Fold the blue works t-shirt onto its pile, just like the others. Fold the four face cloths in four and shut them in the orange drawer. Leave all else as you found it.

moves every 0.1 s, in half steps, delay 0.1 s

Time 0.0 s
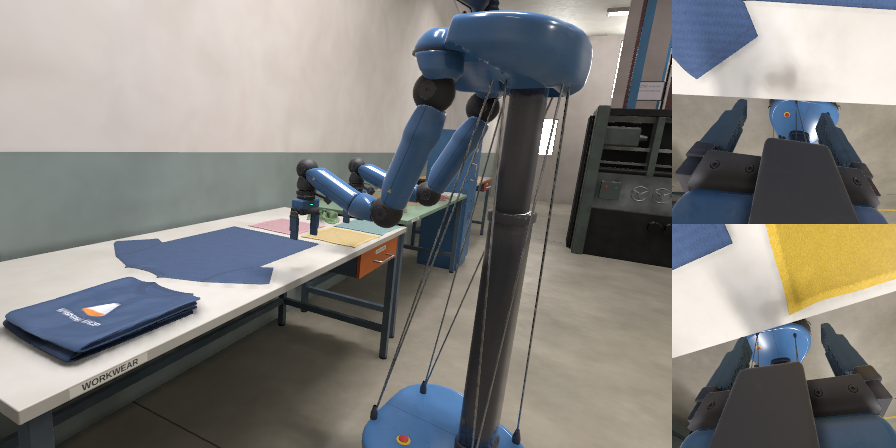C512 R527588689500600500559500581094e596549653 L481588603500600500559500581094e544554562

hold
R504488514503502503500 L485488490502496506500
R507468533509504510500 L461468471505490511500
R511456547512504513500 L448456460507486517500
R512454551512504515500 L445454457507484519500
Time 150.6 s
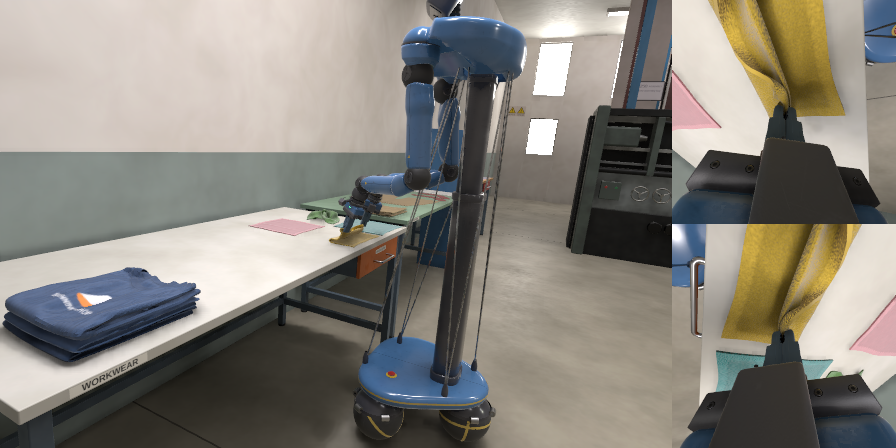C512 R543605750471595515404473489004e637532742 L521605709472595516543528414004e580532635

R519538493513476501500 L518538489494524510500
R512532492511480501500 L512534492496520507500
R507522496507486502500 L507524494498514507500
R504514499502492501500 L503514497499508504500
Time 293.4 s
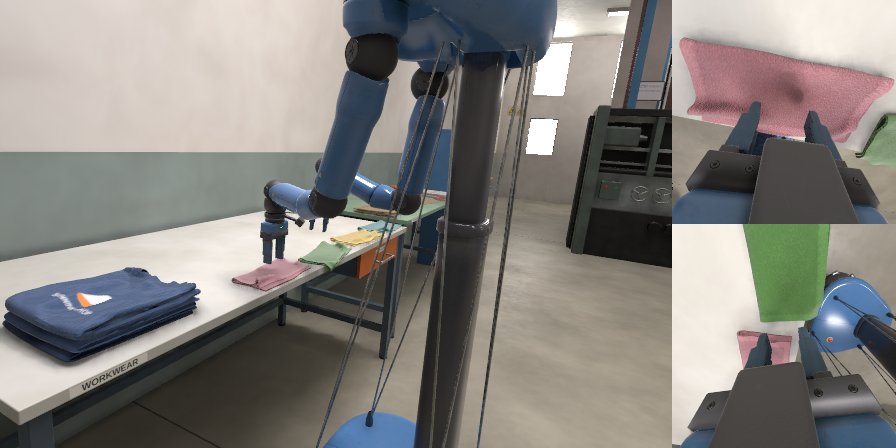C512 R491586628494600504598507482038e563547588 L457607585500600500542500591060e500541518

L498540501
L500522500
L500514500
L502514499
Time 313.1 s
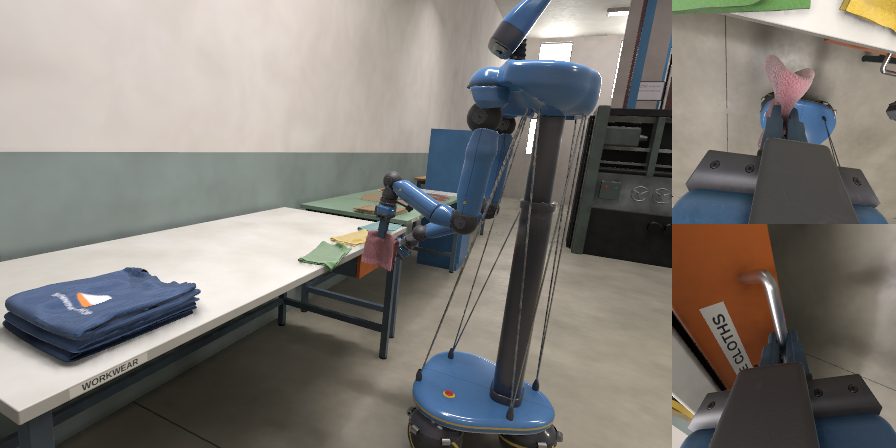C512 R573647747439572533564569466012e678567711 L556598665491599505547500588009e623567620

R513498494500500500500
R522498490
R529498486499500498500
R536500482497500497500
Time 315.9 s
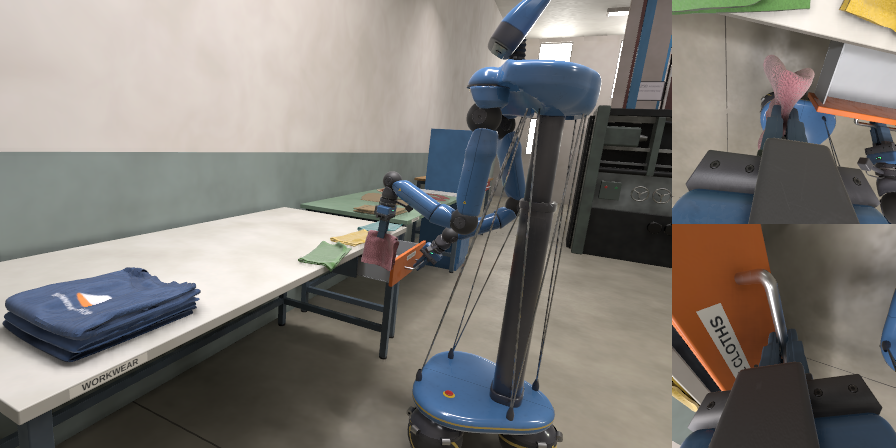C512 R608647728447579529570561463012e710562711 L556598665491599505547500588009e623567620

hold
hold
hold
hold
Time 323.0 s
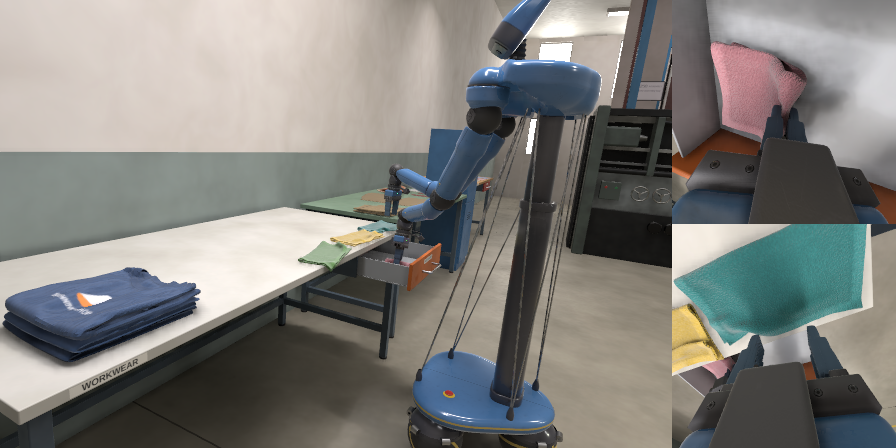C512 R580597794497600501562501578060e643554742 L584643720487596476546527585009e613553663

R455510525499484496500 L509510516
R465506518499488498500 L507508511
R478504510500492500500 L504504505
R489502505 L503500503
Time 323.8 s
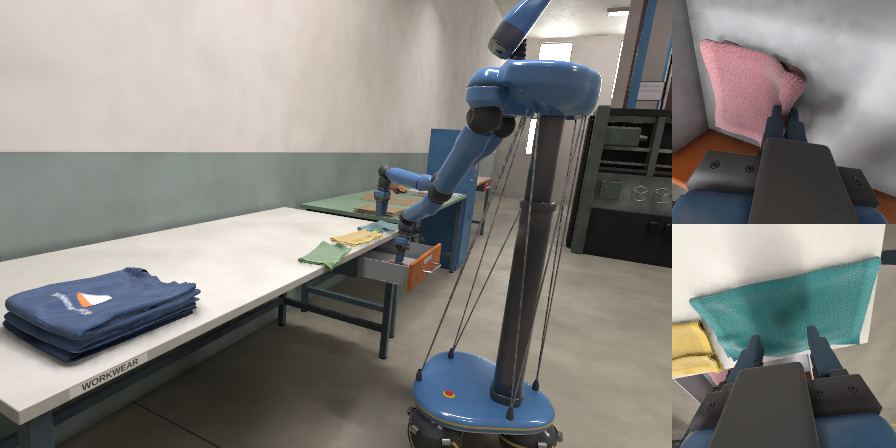C512 R570599800500600500552500585060e632544749 L586645724487596476546527585009e612547672

hold
L501498504502500499517
L504498507503500497537
L507498511503500497500
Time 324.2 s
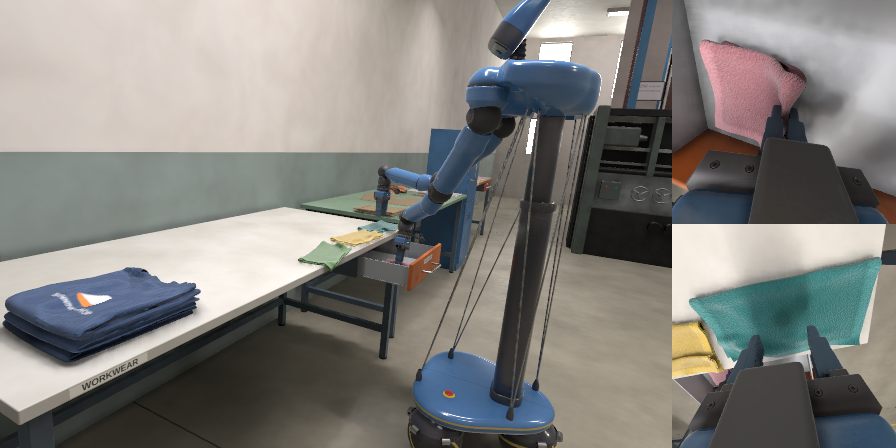C512 R570600800500600500552500585060e632544750 L586645724487597477546526585009e612547672

L508498512504500499500
L505496511504500499500
L504494505503500497500
L501494502
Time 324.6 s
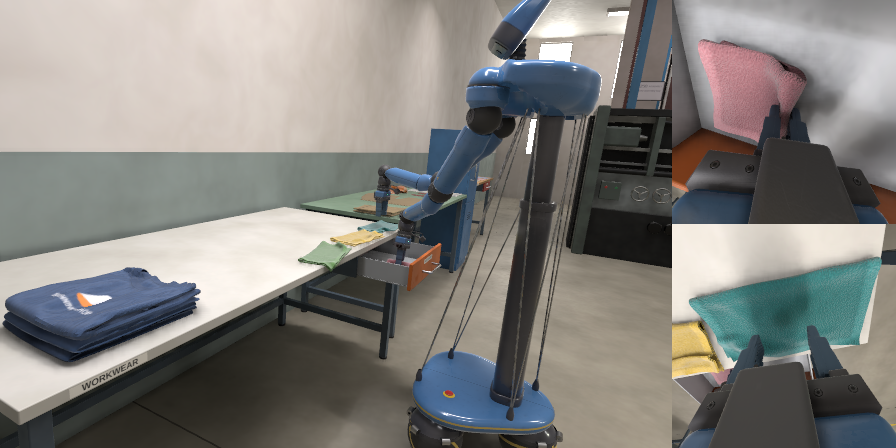C512 R570600800500600500552500585060e632544750 L587645727489597480546523586021e612547672

L502494501
L503488503
L504482505502500499500
L503472503504500499500
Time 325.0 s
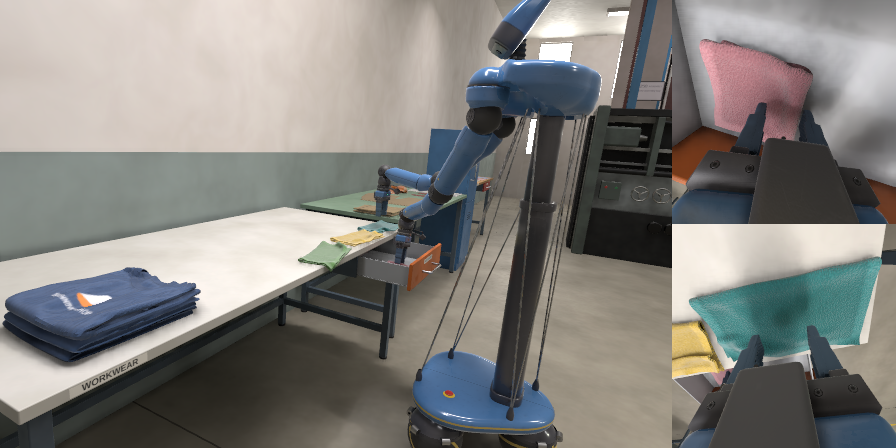C512 R570600800500600500552500585060e632544750 L588643727490598481547522586046e612548671

L503464503504500499500
L500458500504500499500
L498452499503500497500
L495444491506500498500
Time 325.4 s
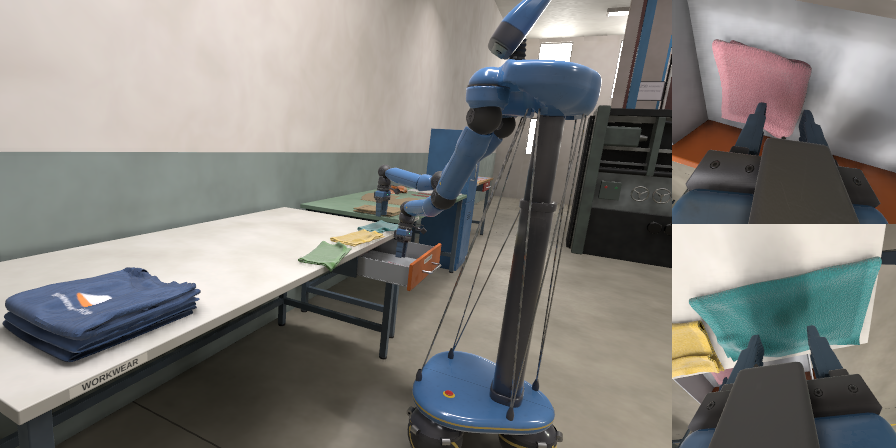C512 R570600800500600500552500585060e632544750 L588634728491598484547519586046e614553664

L491438484508500498500
L489436474508500498500
L483434469508500500500
L480440464506500500500
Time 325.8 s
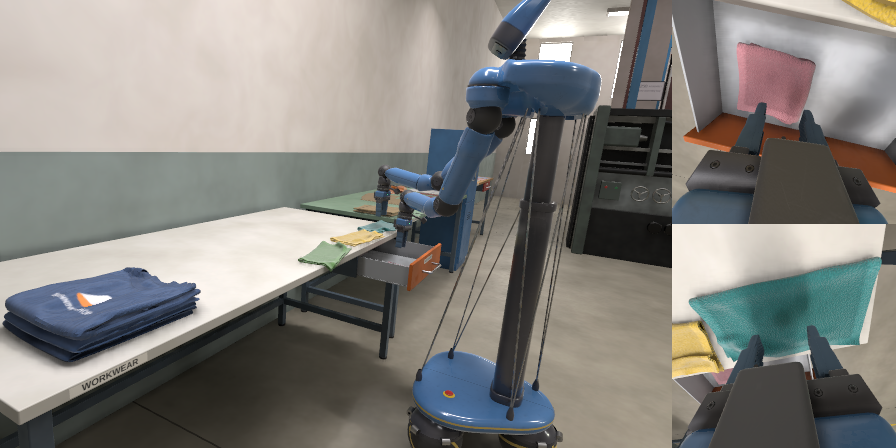C512 R570600800500600500552500585060e632544750 L586620724492599490547513587046e615558655

L477448461506500500500
L469452457508498500500
L460452451508496498500
L447454444506496498500
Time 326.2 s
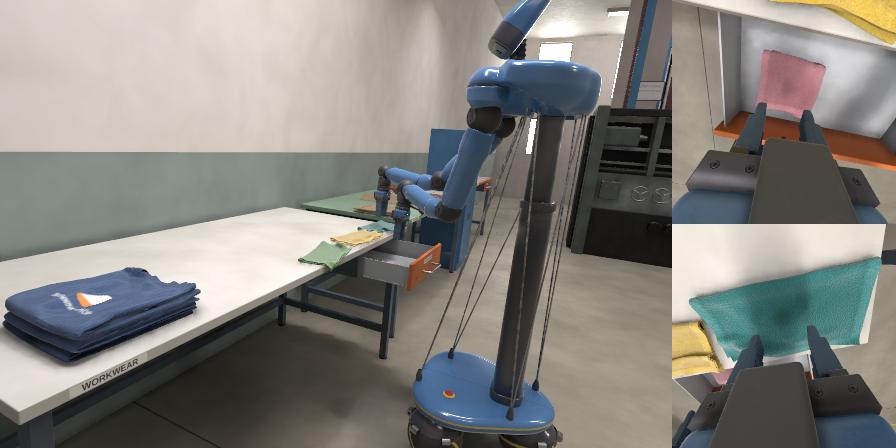C512 R570600800500600500552500585060e632544750 L580609715492600497547507588046e615562645

L440456440506496498500
L434460435506494498500
L430464434506494500500
L428472435504494501500
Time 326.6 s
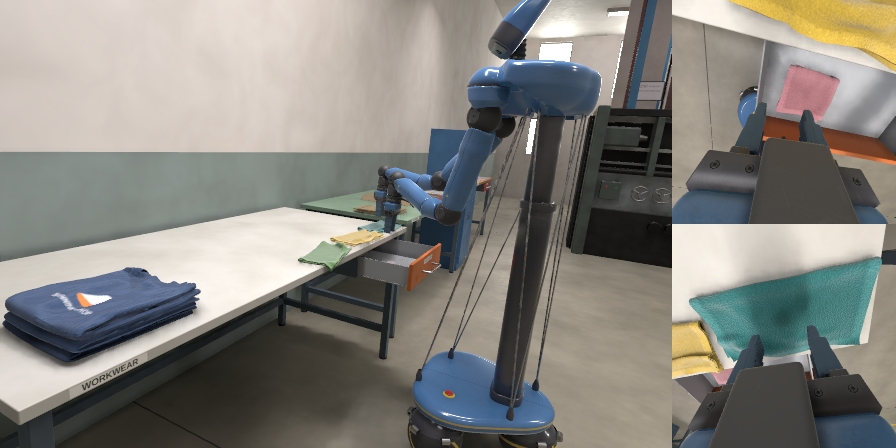C512 R570600800500600500552500585060e632544750 L566599702494600502543501590046e613564638

L427480437502494499500
L430488440502494499500
L432494442
L431498444498496501500
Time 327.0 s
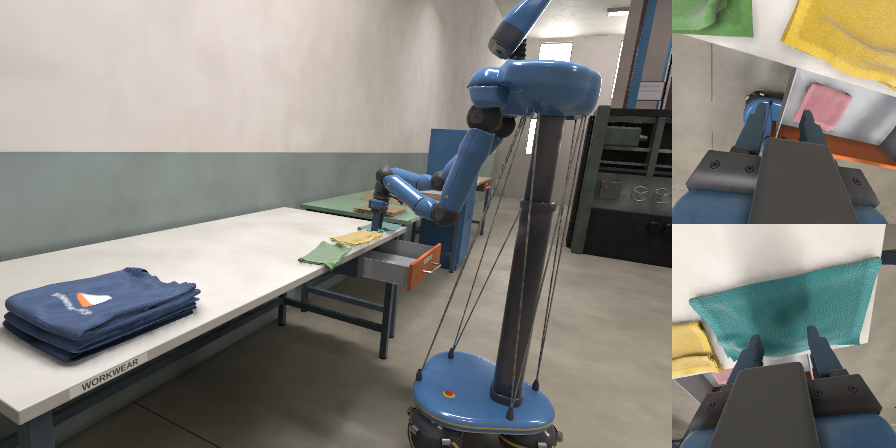C512 R570600800500600500552500585060e632544750 L551595688495600504540498592046e609564634

L431500446498494501500
L430502449498494501500
L428502449499494498507
L426502450499494498500
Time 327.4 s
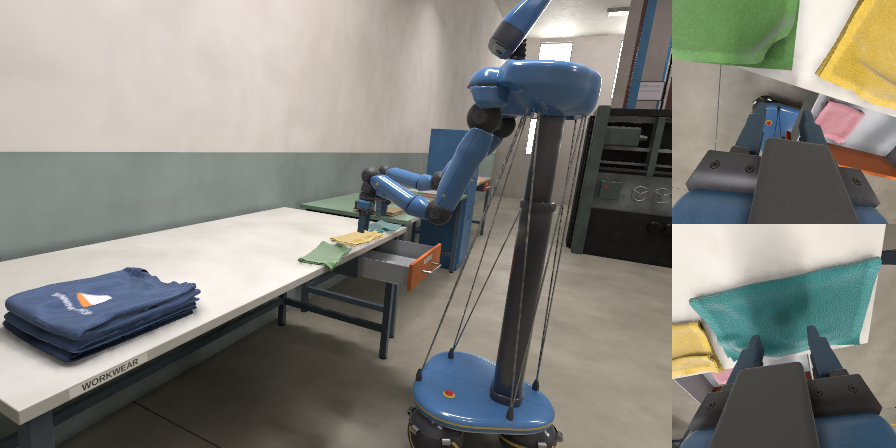C512 R570600800500600500552500585060e632544750 L535596677495600503536499593046e603562633

L424504450498496499514
L425506452498496499500
L423508453498494499500
L426508456497494497500
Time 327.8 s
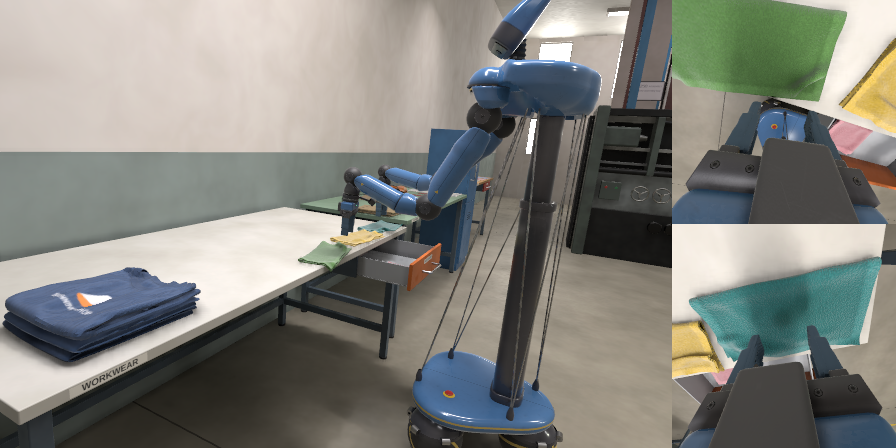C512 R570600800500600500552500585060e632544750 L518597666497600502532499595060e592559633

L431508459497496497500
L441508466499496498500
L454508475
L469506484498498501500
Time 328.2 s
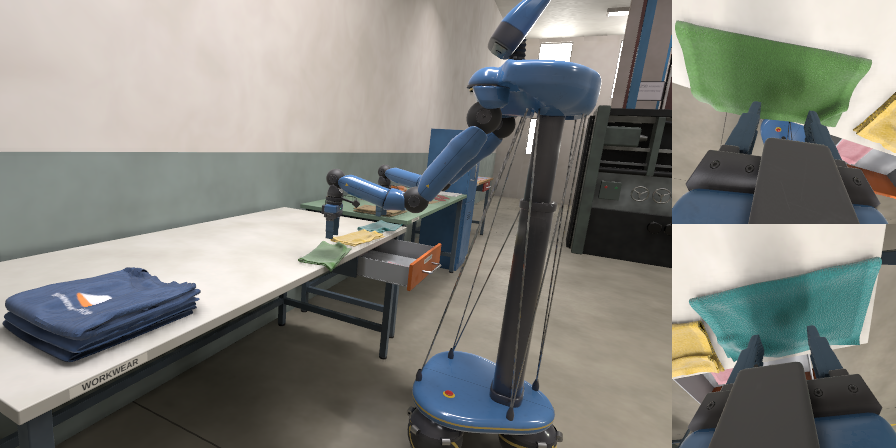C512 R570600800500600500552500585060e632544750 L504599658500600501529499596060e580553632

L481502491498498501500
L493500496
hold
hold
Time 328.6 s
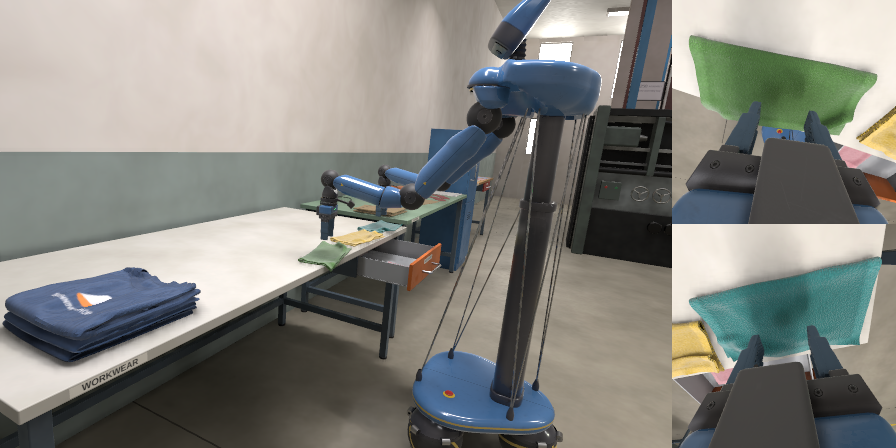C512 R570600800500600500552500585060e632544750 L500600656500600500528500596060e576550632

R501524502 L500526500
R503552503 L500552500500498500500
R503562503 L499562498
R501556504500498500500 L498556499500498500500
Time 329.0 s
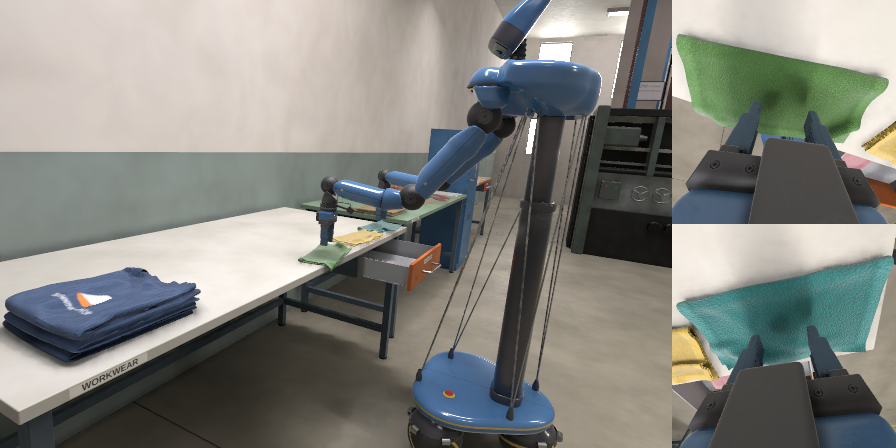C512 R570607801500600500552500585060e632544750 L500607656500600500528500596060e576550632

R501540504 L498540499
R501522502 L500524500
R500514500 L502516499
R501514498 L502512499
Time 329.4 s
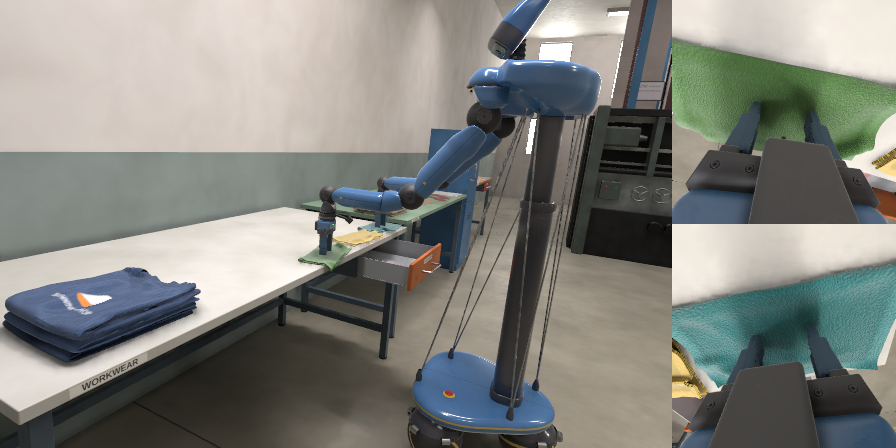C512 R570615801500600500551500586060e631542751 L500616656500600500527500596060e576550632

L502508499
hold
hold
R500504500500500500490 L502506499499500498490
R502504499500500500490 L502506499500500500490
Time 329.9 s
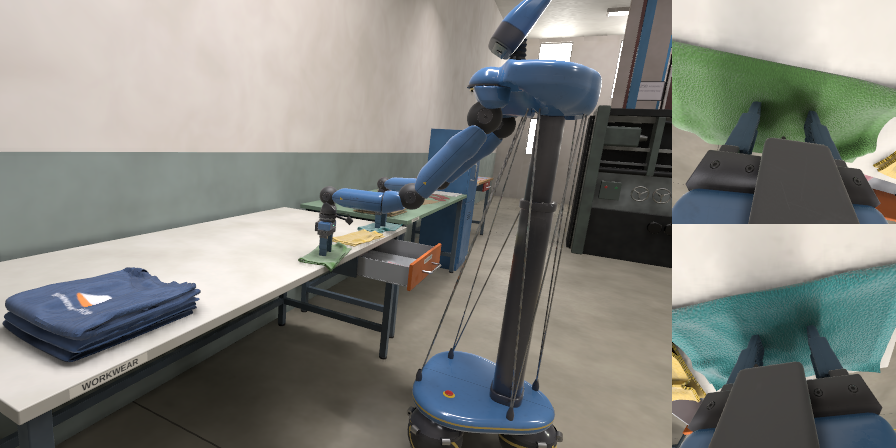C512 R570616801500600500551500586060e631542751 L500616656500600500527500596060e576550632

R501504498500500500490 L502506499500500500490
hold
R500504500499500498500
R500504500
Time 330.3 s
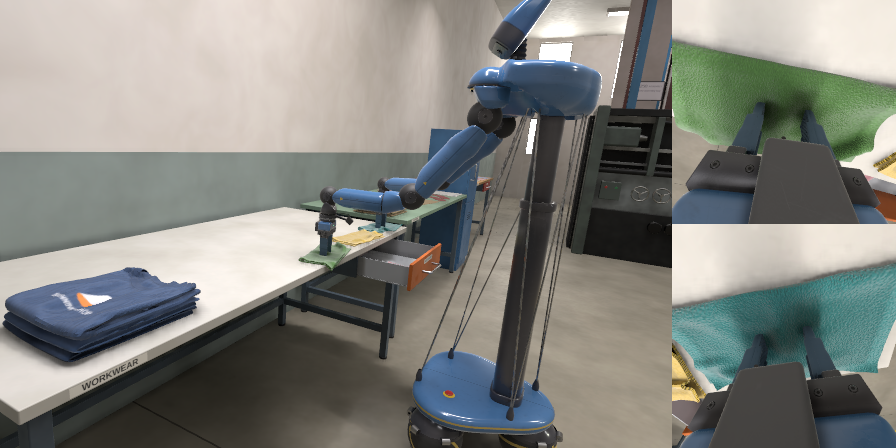C512 R570616801499600500551500586050e631543751 L500616656499600500527500596050e576550632

hold
R499504498500500500492 L502506499499500498490
L502506499499500498490
hold
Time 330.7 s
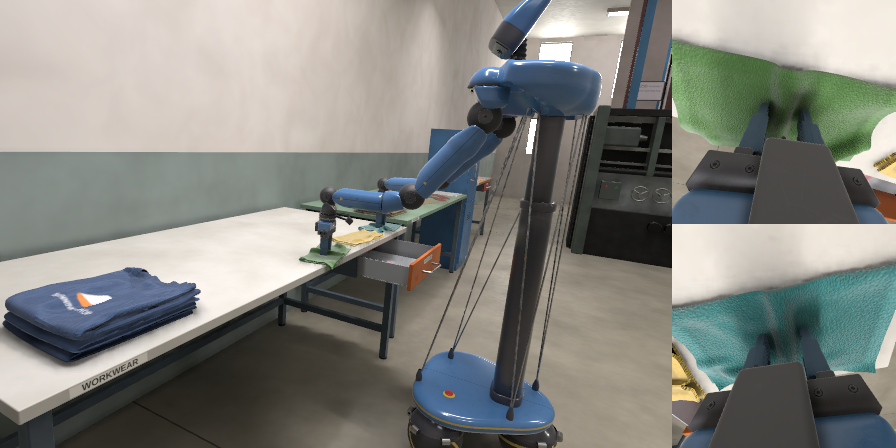C512 R570616801500600501551500586042e631542751 L500616656500600500527500596040e576550632

hold
R502504499499500498490 L502506499500500500493
R502504499499500498490
hold
hold
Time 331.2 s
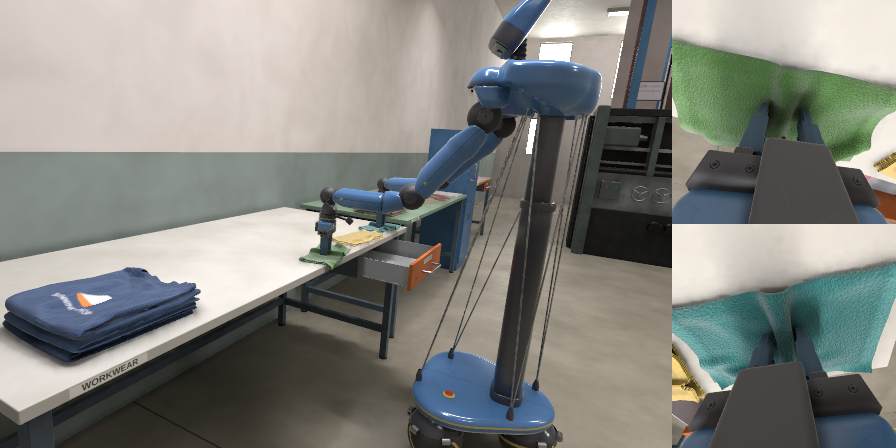C512 R570616801500600501551500586032e631542751 L500616656499600500527500596040e576550632

hold
hold
R499504498500500500492 L502506499499500498490
L502506499499500498490
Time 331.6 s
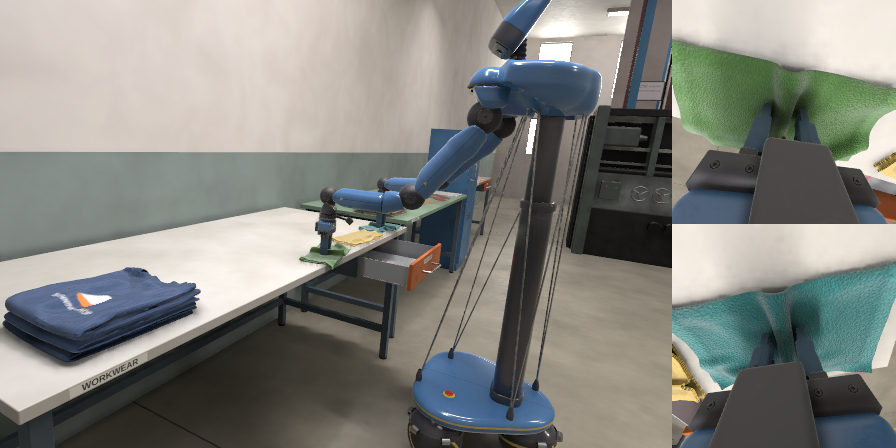C512 R570616801500600501551500586026e631542751 L500616656499600500527500596027e576550632

hold
hold
R502504499498500501490 L500506500500500500492
R502504499498500501490
R500504500499500498500
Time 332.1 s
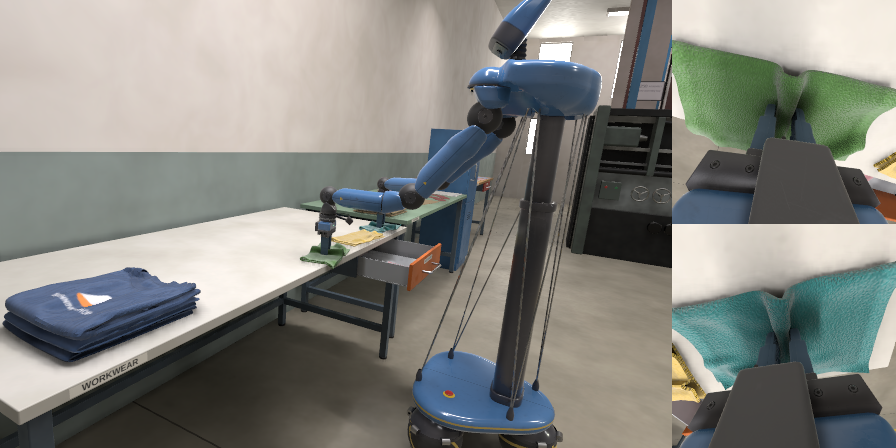C512 R570616801499600500551500586016e631543751 L500616656500600500527500596024e576550632

L502506499
hold
hold
R502504499500500500492 L502506499499500498492
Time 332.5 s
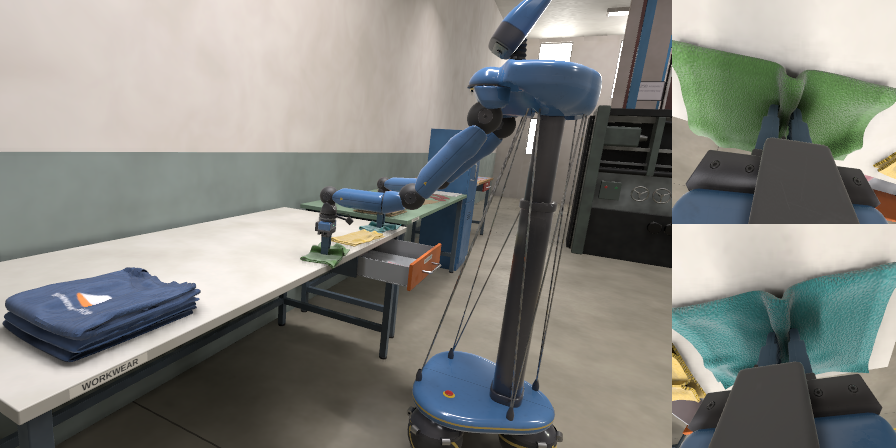C512 R570616801500600500551500586016e631542751 L500616656499600500527500596017e576550632

hold
hold
R499504498500500500494 L502508499499500498495
R499504498500500500494 L502508499499500498495
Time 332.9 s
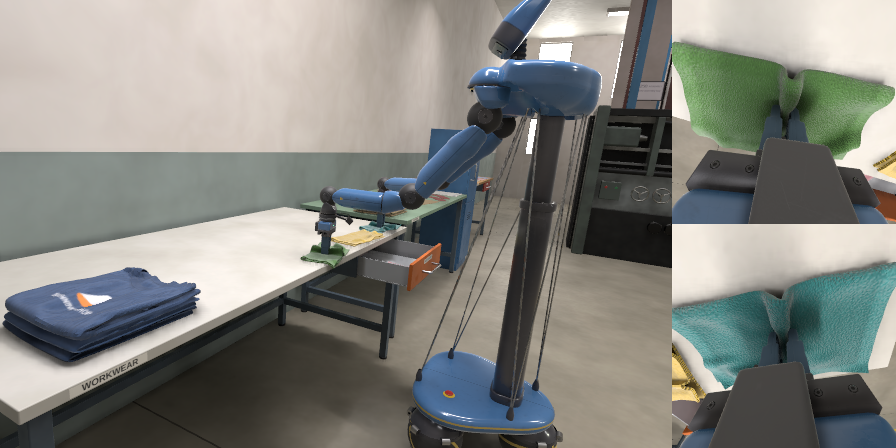C512 R570616801500600500551500586013e631542751 L500616656500600500527500596011e576550632

L502506499500500500495
L502506499500500500495
L502508499499500498495
hold
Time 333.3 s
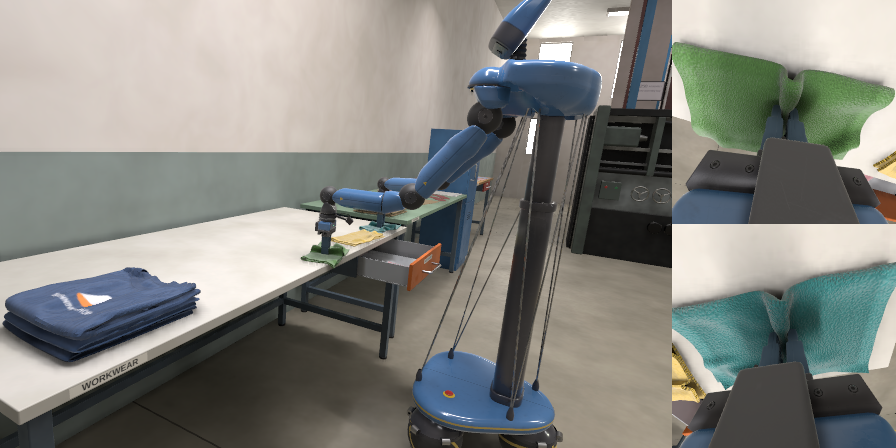C512 R570616801499600501551500586012e631543751 L500616656499600500527500596009e576550632

hold
hold
R502488499 L502492499500500500500
R502470499 L502474499
